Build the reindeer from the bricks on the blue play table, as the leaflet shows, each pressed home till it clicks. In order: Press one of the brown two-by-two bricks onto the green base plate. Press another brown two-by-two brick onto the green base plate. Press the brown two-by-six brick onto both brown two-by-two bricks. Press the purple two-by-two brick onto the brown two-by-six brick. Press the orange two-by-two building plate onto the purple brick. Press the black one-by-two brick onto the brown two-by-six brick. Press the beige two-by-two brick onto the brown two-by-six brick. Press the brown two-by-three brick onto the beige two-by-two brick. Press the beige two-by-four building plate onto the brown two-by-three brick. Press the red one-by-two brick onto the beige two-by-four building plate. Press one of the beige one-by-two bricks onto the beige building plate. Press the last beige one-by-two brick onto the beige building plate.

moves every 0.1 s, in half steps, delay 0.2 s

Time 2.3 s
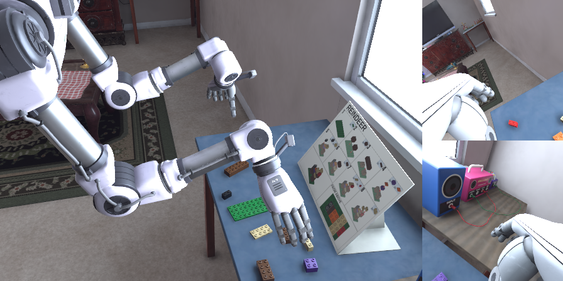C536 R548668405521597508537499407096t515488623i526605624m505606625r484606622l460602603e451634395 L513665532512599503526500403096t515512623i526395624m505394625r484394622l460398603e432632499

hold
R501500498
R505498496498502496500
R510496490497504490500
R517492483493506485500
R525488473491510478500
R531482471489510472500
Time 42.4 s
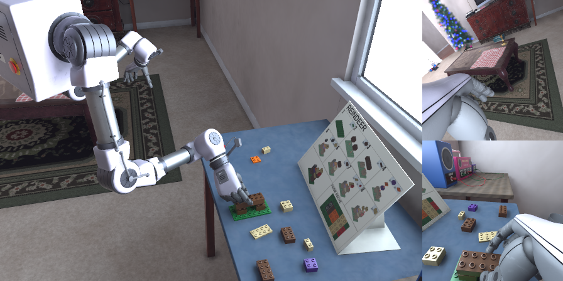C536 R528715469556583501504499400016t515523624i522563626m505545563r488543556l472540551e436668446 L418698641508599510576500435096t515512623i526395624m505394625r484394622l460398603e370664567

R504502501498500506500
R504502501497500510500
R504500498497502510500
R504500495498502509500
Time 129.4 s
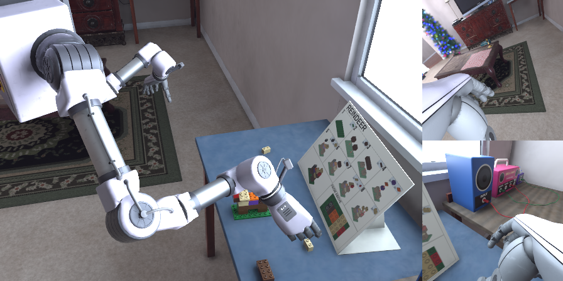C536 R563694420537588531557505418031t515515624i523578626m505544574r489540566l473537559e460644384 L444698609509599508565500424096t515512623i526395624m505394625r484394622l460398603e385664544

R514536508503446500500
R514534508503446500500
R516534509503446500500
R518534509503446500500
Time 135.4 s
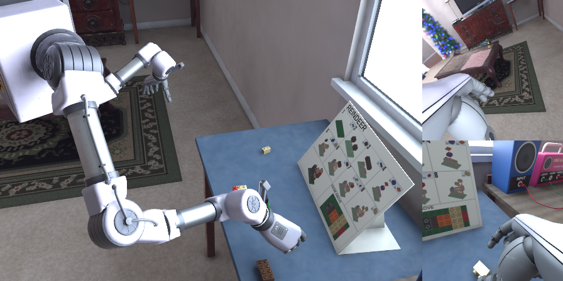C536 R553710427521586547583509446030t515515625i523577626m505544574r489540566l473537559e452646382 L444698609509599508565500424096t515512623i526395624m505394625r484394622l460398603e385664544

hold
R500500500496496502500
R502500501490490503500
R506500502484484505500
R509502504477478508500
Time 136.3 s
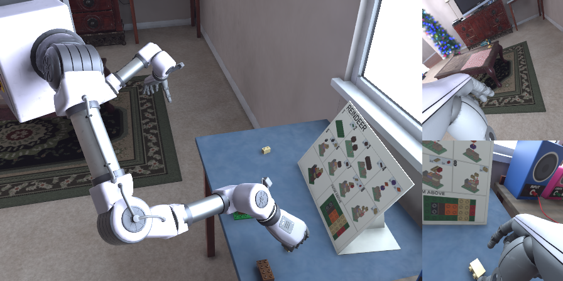C536 R555711428504597524594504467030t515515625i523577626m505544574r489540566l473537559e456649387 L444698609509599508565500424096t515512623i526395624m505394625r484394622l460398603e385664544

R505506506462466502500
R506506509463466500500
R504508508462466497500
R504508508463466493500
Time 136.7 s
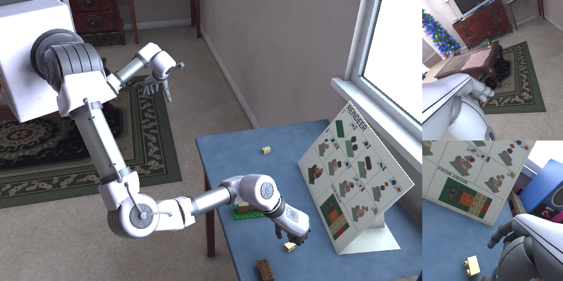C536 R556713428501600497600499492030t515515625i523577626m505544574r489540566l473537559e458654395 L444698609509599508565500424096t515512623i526395624m505394625r484394622l460398603e385664544

R502508507464466491500
R502508507464466488500
R504508505463466486500
R501510506465466484500
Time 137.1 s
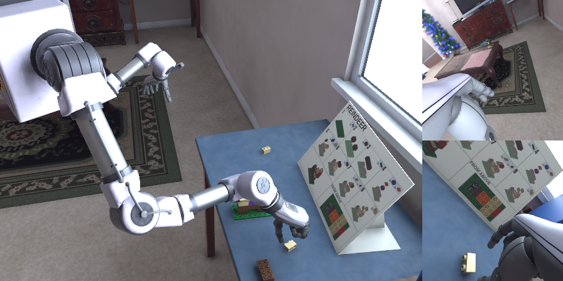C536 R557714429510596474599494515030t515515625i523577626m505544574r489540566l473537559e455658402 L444698609509599508565500424096t515512623i526395624m505394625r484394622l460398603e385664544

R501510506469466482500
R500510503470466480500
R500508503474470481500
R499508502479474482500
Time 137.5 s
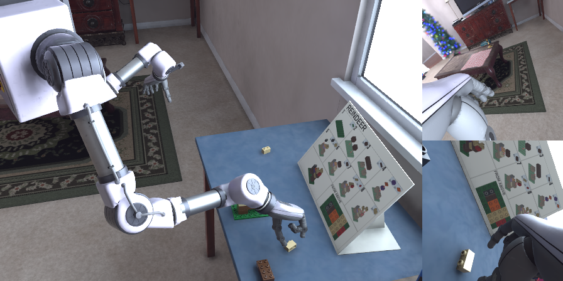C536 R558715429531585457590488542030t515515625i523577626m505544574r489540566l473537559e450661405 L444698609509599508565500424096t515512623i526395624m505394625r484394622l460398603e385664544

R500506500485482487500
R500504500492488491500
R500502500496494495500
R500500500498498499500
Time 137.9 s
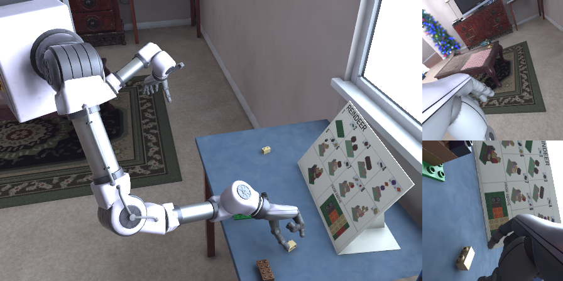C536 R559716429547574452581485557030t515515625i523577626m505544574r489540566l473537559e448662404 L444698609509599508565500424096t515512623i526395624m505394625r484394622l460398603e385664544

hold
hold
R493504510
R487512518500498500500
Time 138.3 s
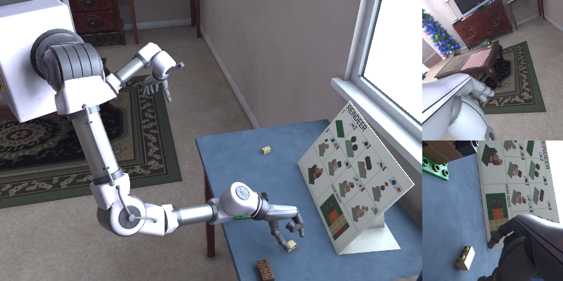C536 R559716429547574452581486557030t515515625i523577626m505544574r489540566l473537559e447662404 L444698609509599508565500424096t515512623i526395624m505394625r484394622l460398603e385664544

R487526518
R491536508
R496534502
R500524500
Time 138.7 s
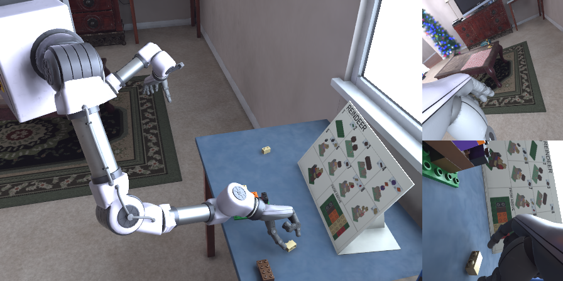C536 R557721432547574452581486557030t515515625i523577626m505544574r489540566l473537559e446663407 L444698609509599508565500424096t515512623i526395624m505394625r484394622l460398603e385664544

hold
R500504500
hold
hold
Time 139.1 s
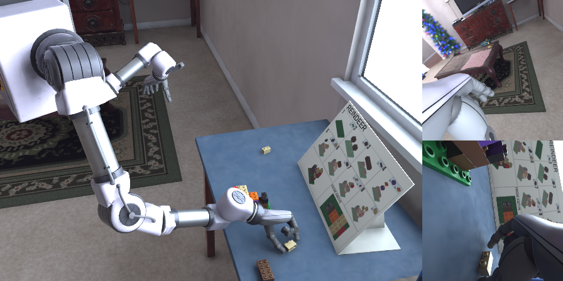C536 R556724432547574452581486558030t514515625i523577626m505544574r489540566l473537559e446664409 L444698609509599508565500424096t515512623i526395624m505394625r484394622l460398603e385664544

Rt502503500i500498500
Rt501506500i499495500
hold
Rt501506500i499494500
Rt502505500i500494500
Rt502505500i500494500
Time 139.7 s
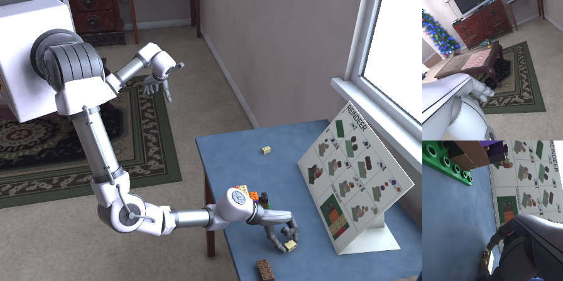C536 R556725432547574452581486557022t514520625i523571626m505544574r489540566l473537559e446664409 L444698609509599508565500424096t515512623i526395624m505394625r484394622l460398603e385664544

Rt501505500i499494500
Rt501506500i499494500
Rt501503499i500498499
Rt502511497i499490496m500500499r500500499l500500499
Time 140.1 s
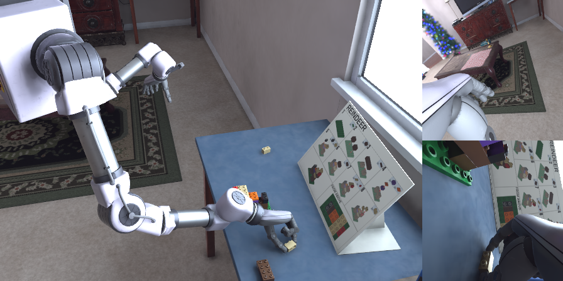C536 R556725432547574452581486558017t514523625i522566626m505544574r489540566l473537559e446664409 L444698609509599508565500424096t515512623i526395624m505394625r484394622l460398603e385664544

Rt503519495i499483494m500500497r500500497l500500497
Rt502512498i499489497
R502498501t502511498m500500497r500500497
R502494501m500500497r500500497l500500498
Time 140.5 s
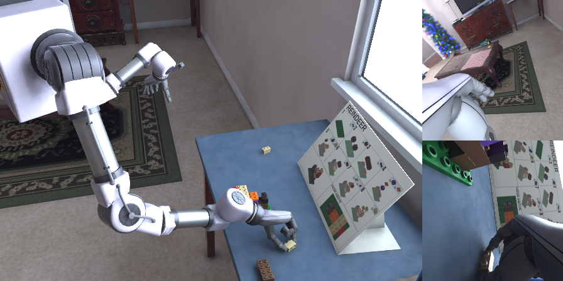C536 R556725432547574452581486558015t513524624i522565625m505544572r489540563l473537557e446664409 L444698609509599508565500424096t515512623i526395624m505394625r484394622l460398603e385664544

R500486500m500500497l500500498
R500476500502500501500m500500497r500500497l500500498
R501468498505502504500m500500497r500501497l500501498
R501470498513506512500
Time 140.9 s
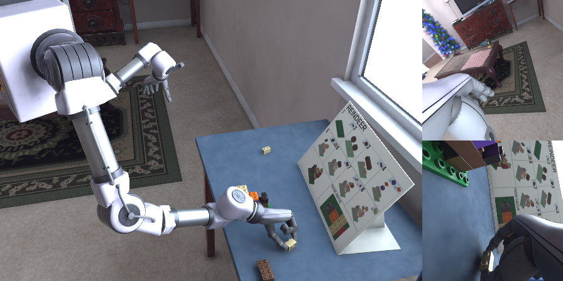C536 R556722432547575453581486557015t513524624i522565625m505544568r489540560l473537555e446664407 L444698609509599508565500424096t515512623i526395624m505394625r484394622l460398603e385664544

R500480500523508522500m500500497r500501497l500501498
R499488502533510529500
R500492500538510533500t503512497i499488496m500500497r500501498l500501498
R500492500542512534500m500501498
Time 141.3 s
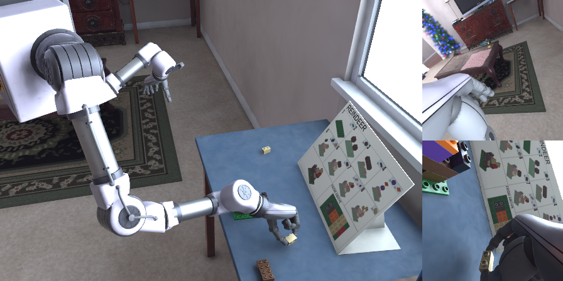C536 R556717433530590467586489550015t513524624i522565625m505544565r488542557l473538552e449661403 L444698609509599508565500424096t515512623i526395624m505394625r484394622l460398603e385664544

R499494502544512532500t503515496i499486495r500501499l500501499
R499498502545512533500t503518496i499484495l500501499
R500500500545512530500t503520495i498482494
R498500499546512529500t503522494i498480493
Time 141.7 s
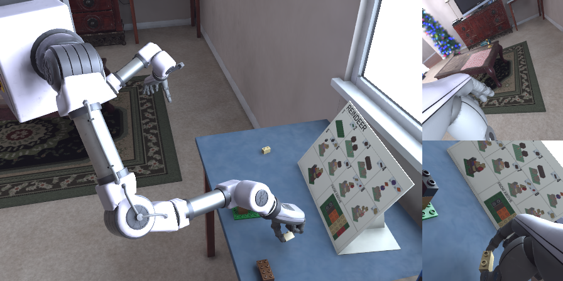C536 R555717434508599492591496541016t514524624i522565625m505545563r488543556l472540551e456653394 L444698609509599508565500424096t515512623i526395624m505394625r484394622l460398603e385664544

R497502498546512529500t504524493i498477491
R498504499546512529500
R498506499547512527500t506524493
R497508500548512526500
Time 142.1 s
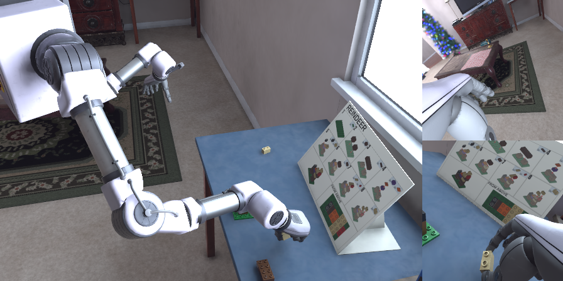C536 R554718435486594530595504532015t512525624i522565625m505545563r488543555l472540550e463646388 L444698609509599508565500424096t515512623i526395624m505394625r484394622l460398603e385664544

R496510499548512523500
R496512499541510518500
R497518500534508515500
R498524503520504510500t506521494i499481493
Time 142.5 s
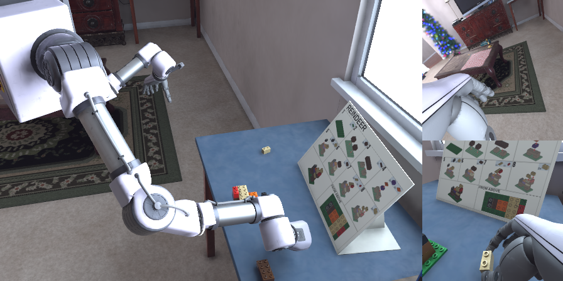C536 R553719436477579556596509527015t512525624i522565625m505545563r488543555l472540550e469642389 L444698609509599508565500424096t515512623i526395624m505394625r484394622l460398603e385664544

R499526504t506518495i499483494
R499518502t506516496i499485495
Rt504511498i499490497
hold
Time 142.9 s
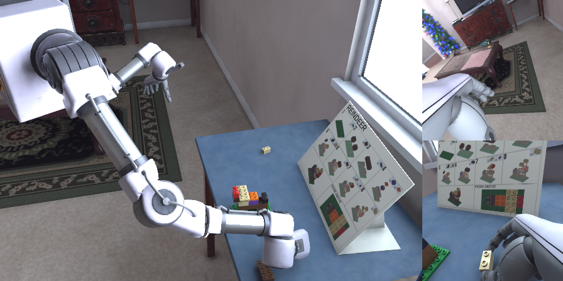C536 R552724437475573564596510526015t514525624i522565625m505545563r488543555l472540550e472644394 L444698609509599508565500424096t515512623i526395624m505394625r484394622l460398603e385664544

hold
R498506499506500492500t502512497
R500510497511500485500
R500508497
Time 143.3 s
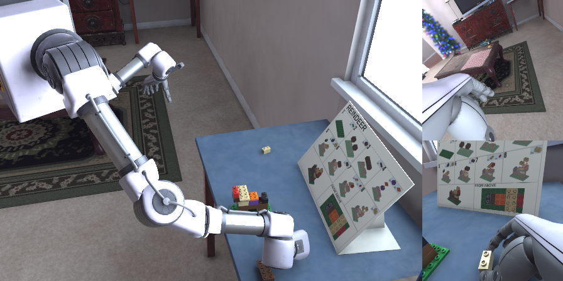C536 R552724436477572565596508526016t515524624i522565625m505545563r488543555l472540550e472645395 L444698609509599508565500424096t515512623i526395624m505394625r484394622l460398603e385664544

R500504500502500497500
hold
hold
hold
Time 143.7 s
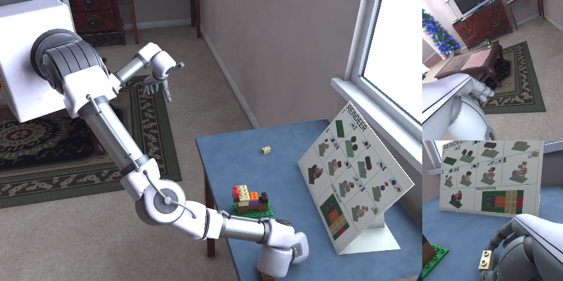C536 R552725436480571567597503526016t514524624i522565625m505545563r488543555l472540550e473645396 L444698609509599508565500424096t515512623i526395624m505394625r484394622l460398603e385664544

Rt501506499i500495499
Rt500500501i500499500
R500502500t500499500i500501500
hold
Rt500500499i500501499
Rt500499500i500501500
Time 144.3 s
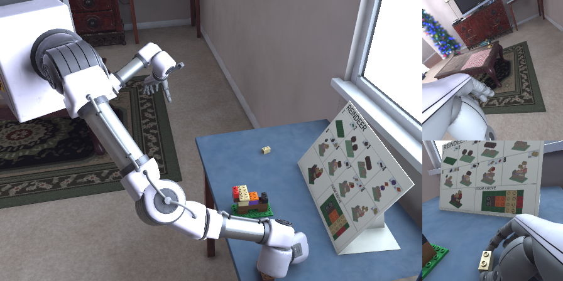C536 R552725436480571567597503526019t514522625i522567626m505545563r488543555l472540550e473645396 L444698609509599508565500424096t515512623i526395624m505394625r484394622l460398603e385664544

Rt500495500i501505500m500500501r500500501
Rt500491500i501510500m500499505r500498505l500499504
Rt500489499i501509500m500500506r500497506l501498506
Rt500495500m500500506r500497507l501498507
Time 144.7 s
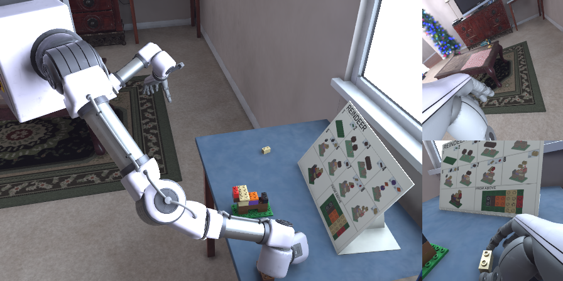C536 R552725436480571567596503526025t515518624i523572625m505544564r488542557l472540551e473645396 L444698609509599508565500424096t515512623i526395624m505394625r484394622l460398603e385664544

Rt501500500m500500506r500499506
Rm500499505l500500503
Rl500500502
Rt500501500m500500502
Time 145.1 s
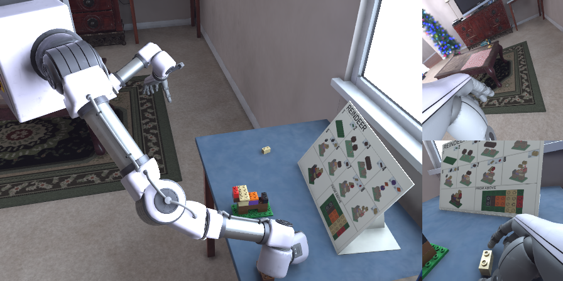C536 R552725436480571567596503526032t515514624i523577625m505544572r489539565l473538558e473645396 L444698609509599508565500424096t515512623i526395624m505394625r484394622l460398603e385664544

R500498500r500500501
R500494500
R500484500
R500472497
R501466498499500504500
